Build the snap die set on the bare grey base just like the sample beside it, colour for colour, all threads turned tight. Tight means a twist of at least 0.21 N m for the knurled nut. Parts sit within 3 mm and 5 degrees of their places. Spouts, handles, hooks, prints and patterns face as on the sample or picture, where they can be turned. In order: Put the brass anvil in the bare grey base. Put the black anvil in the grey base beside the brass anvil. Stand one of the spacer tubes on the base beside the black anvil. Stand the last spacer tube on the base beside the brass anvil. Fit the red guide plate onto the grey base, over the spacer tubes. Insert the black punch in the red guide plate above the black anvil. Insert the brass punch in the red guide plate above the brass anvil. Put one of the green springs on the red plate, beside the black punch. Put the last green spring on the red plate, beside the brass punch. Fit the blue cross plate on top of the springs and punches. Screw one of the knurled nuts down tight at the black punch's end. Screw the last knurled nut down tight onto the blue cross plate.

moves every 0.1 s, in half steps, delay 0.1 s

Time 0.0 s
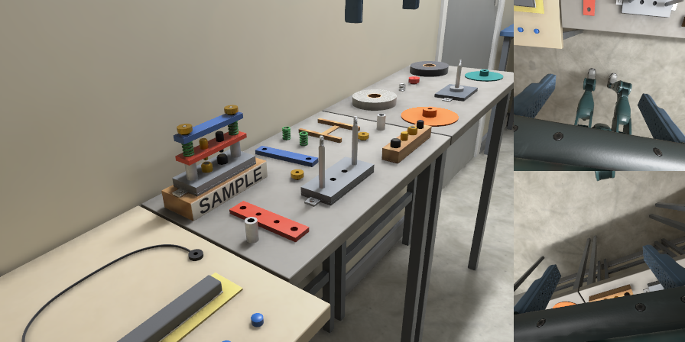C527 R624554436499600500424499436110e696511454 L538524401500600499576500565110e530481328

hold
B503499501
B512497504
B524494507
B535491511
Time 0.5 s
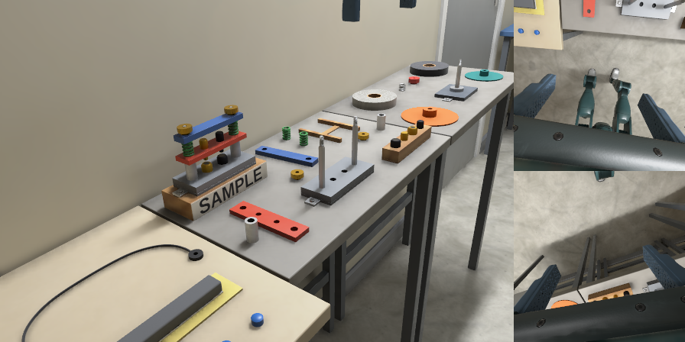C527 R622553438499600500424499435110e695511456 L537524403500600500576500565110e529481329

B545489514
B553487516
B559485518
B563484519
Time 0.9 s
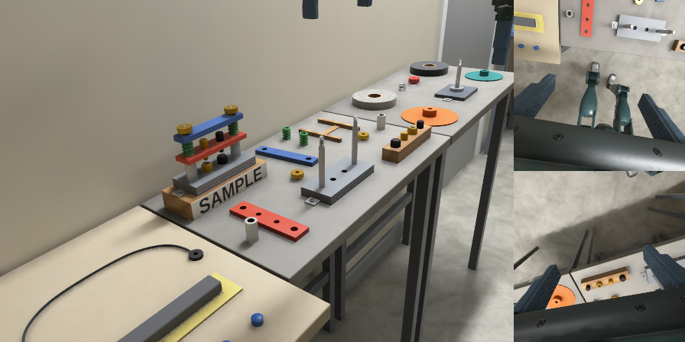C527 R608554456499600500427499432110e681511475 L524524417500600500573500569110e521481342

B564485520
B562485519
B558486518
B552487516
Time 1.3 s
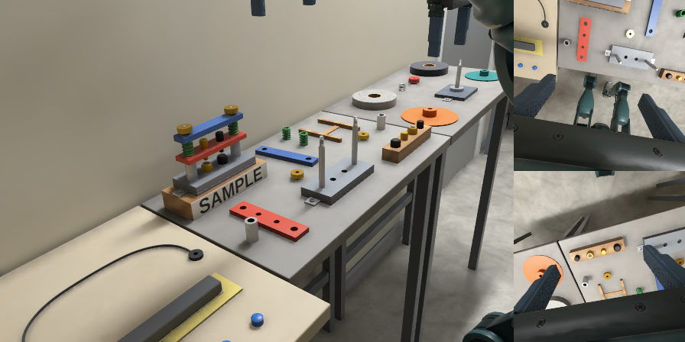C527 R587554480499600500431499428110e660511502 L506524436501600499568500573110e508481360

B544489514
B534491511
B524494508
B512497504
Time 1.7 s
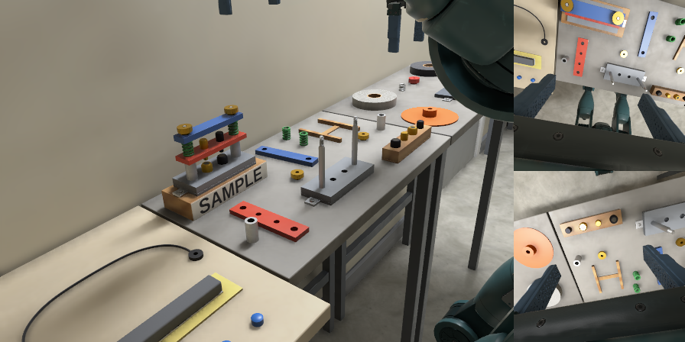C527 R573554494500600499434499425110e644511521 L494525447501600499566500575110e498481372

hold
hold
hold
hold
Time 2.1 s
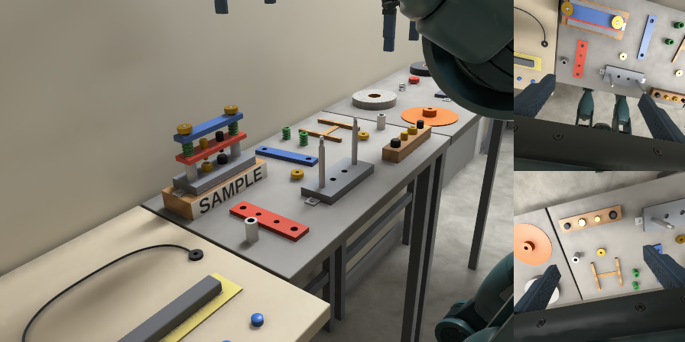C527 R572554495499600500434499425110e641511524 L493524447500600500565500576110e496481374

hold
hold
hold
R503508500500506500460 L496512493
R505520503500516500460 L494526484
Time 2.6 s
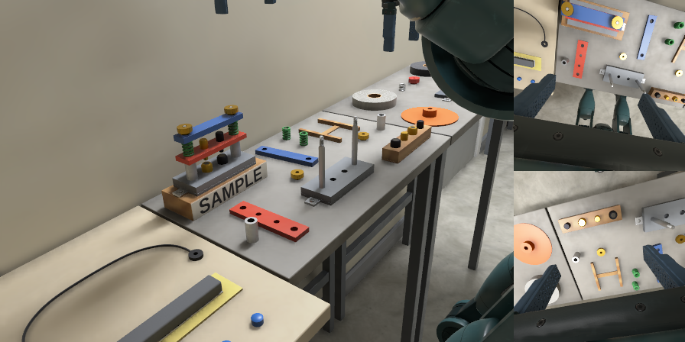C527 R572554495499600500434499425110e641511524 L493524448500600499565500576110e496481374

R511536503500528500460 L486548469
R515550505500538500460 L481566458
R518558505500546500460 L479576452
R519560507500548500460 L477580451e480532448
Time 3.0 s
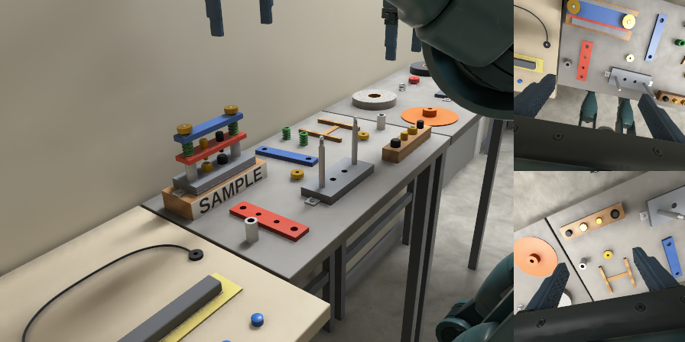C527 R574560496499600500423499436085e644514524 L491532443500600499565500576110e492485367

R519562507500548500467 L476582449e483532448
R517562507500548500500 L477580448e484536450
R517562507500548500500 L477580448e487540453
R519562507500548500500 L479580449e490540453
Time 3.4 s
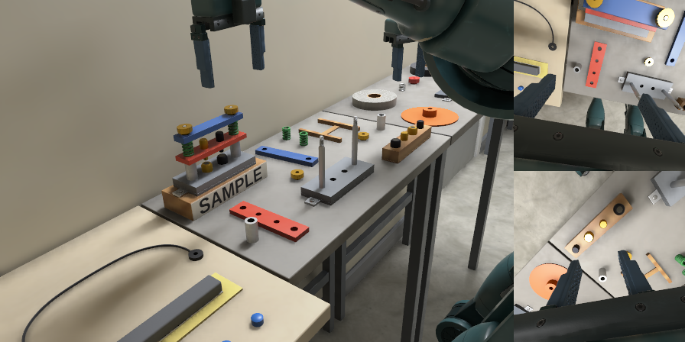C527 R578575497499600500404499471045e649519524 L486552431501600500565500576110e488493356

R519560507500548500500 L479582449e493540456
R518560505500546500500 L477580451e494540457
R515560505500538500500 L477576453e497536460
R510556505500526500500 L480566456
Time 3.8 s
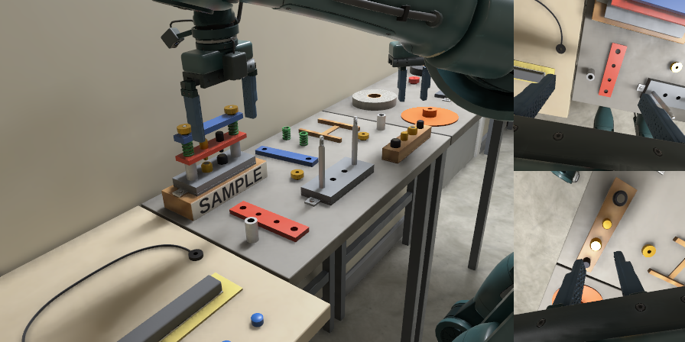C527 R582588499500600500400500507039e653524523 L481569419501600499565500576110e487502346

R505544503500514500500 L488548468
R503528500500506500500 L491530481
R500512500 L495514491
hold
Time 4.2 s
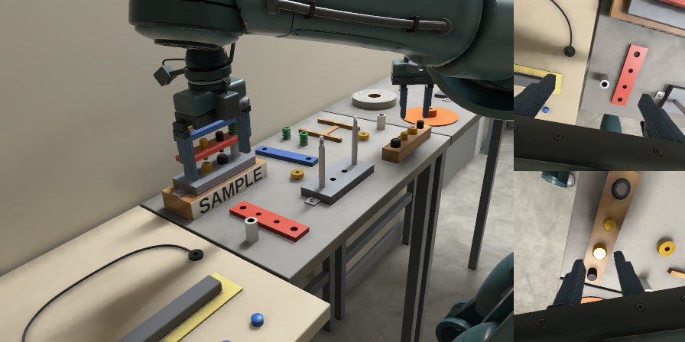C527 R584598499500600500402500520039e654527523 L478580412501600500565500576110e486507340

hold
hold
R499514501
R500530503
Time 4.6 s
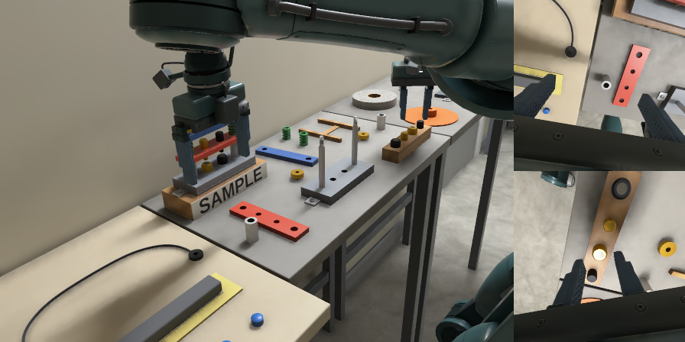C527 R584598500499600500402500520039e654528523 L478581412501600499565500576110e487507340

R500536503
R500534500
R499526499
R500516500
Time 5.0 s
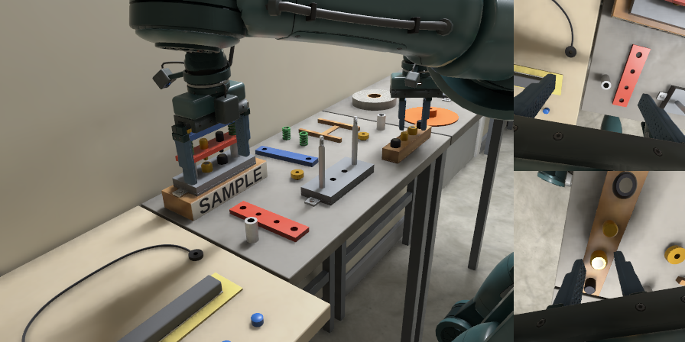C527 R584606500500600500402500520039e653530523 L478581412501600499565500576110e487507340

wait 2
R500500500
hold
R500500500500500500461
hold
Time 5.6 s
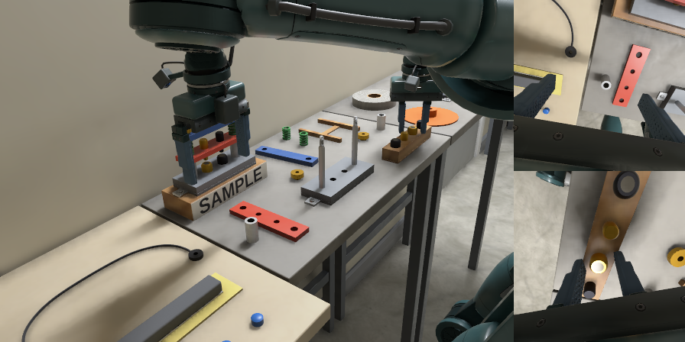C527 R584607500500600500402500520039e652531523 L478581412501600499565500576110e487507340

hold
hold
hold
hold
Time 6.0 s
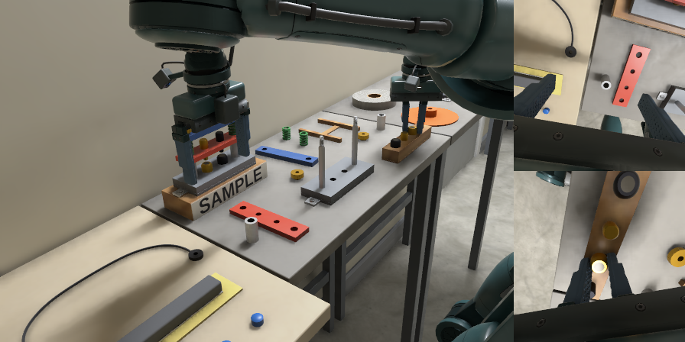C527 R584607500500600500402500520022e652531523 L478581412501600499565500576110e487507340

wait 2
R500486500
R500470497
R497452481500504500500e497478503
R491442463500506500500
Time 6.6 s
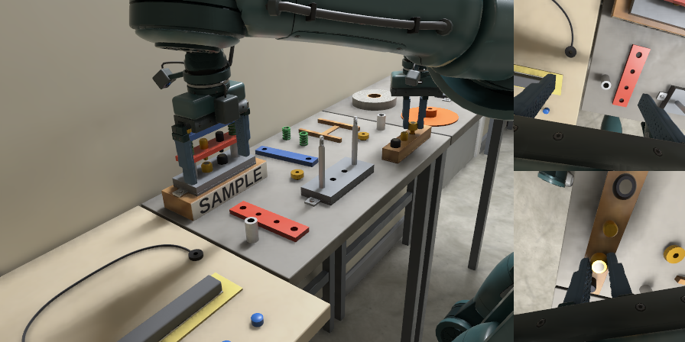C527 R584604500500600500402500520022e653530523 L478581412501600499565500576110e487507340

R482456435500510500500
R474480416500516500500
R464496409500518500500
R457500410500520500500
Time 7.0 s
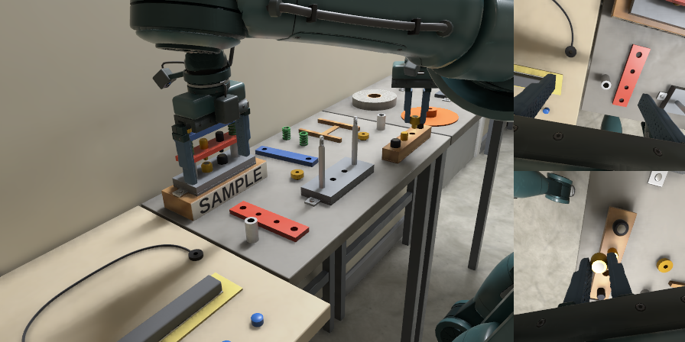C527 R579595484499600500404499529022e644527525 L478581412501600499565500576110e487507340

R448502415499520501500
R439502423499520501500
R430502431500522500500e382508476
R421502439500522500500
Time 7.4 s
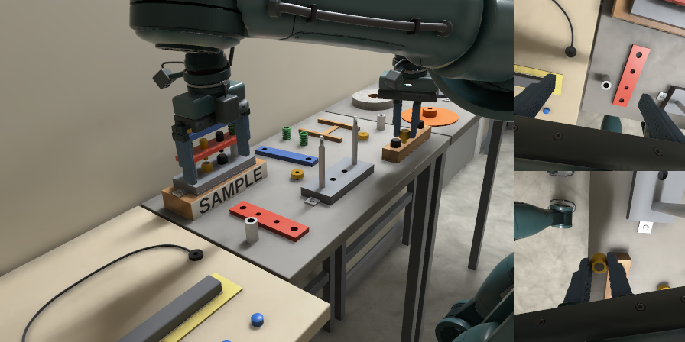C527 R568596466500600500410500543022e620531524 L478581412500600499565500576110e487507340

R412500450499520501500
R410502459499520501500
R407502471500520500500
R403502479500518500500
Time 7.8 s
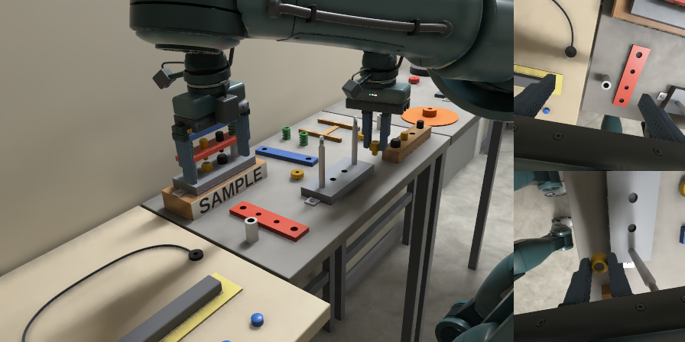C527 R551596457500600500417500555022e598533516 L478581412500600499565500576110e487508340

R410510486499516501500 L500500500
R424520493500514503500
R453526499
R480526502
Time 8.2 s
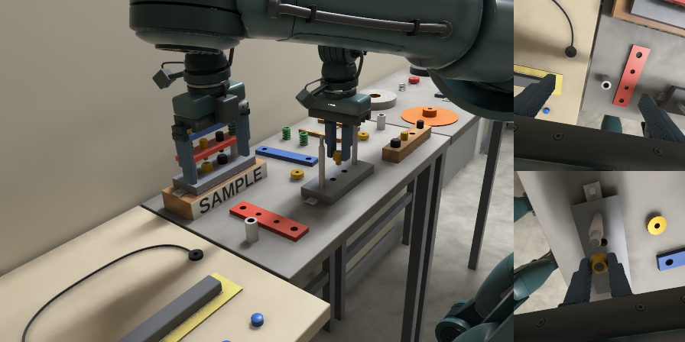C527 R531599453500600500425500566022e585535506 L478581412501600499565500576110e487508340

R496516504500500500500
hold
R500500500
hold
R500502500
R500510500
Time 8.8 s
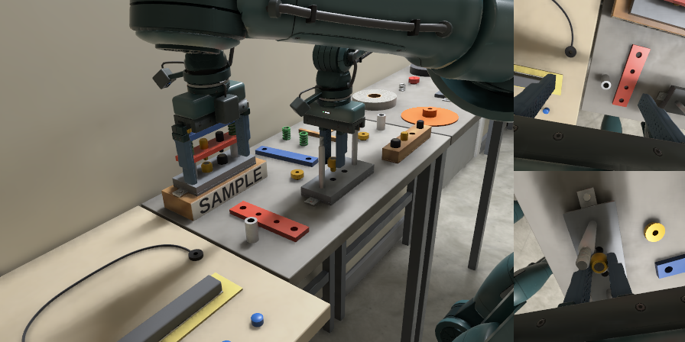C527 R530602453500600500425500566022e584537505 L478581412501600499565500576110e487508340

R500518497
R500520497
R500518500
R501516501
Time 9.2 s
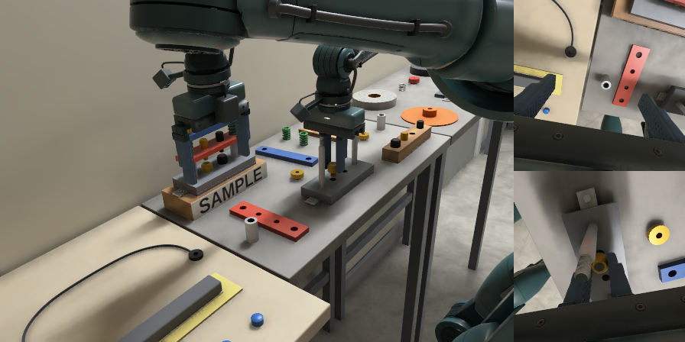C527 R530605453500600500425500566022e583539504 L478581412501600499565500576110e487508340

R500514500
R500512500
R500512500
R500510500
